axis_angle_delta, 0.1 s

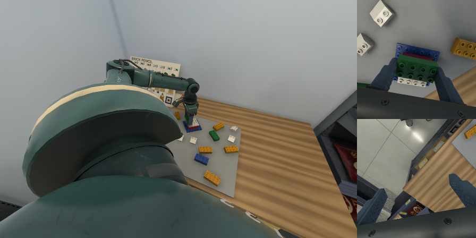R 347 -103 388, 0 0 -100, 0 100 0, 110. L 385 502 75, -1 1 -100, 29 96 0, 63. Base. Head 60 43. Camera 71 72 574, 36 63 -69, 87 -50 0

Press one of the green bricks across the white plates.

right position: 0.0 0.0 0.0
left position: 1.0 -0.2 -0.7; rotation: -0.28 -0.45 0.85 1.1; gripper: 5.3
base: 0.0 0.0 0.0
head: -0.1 0.0
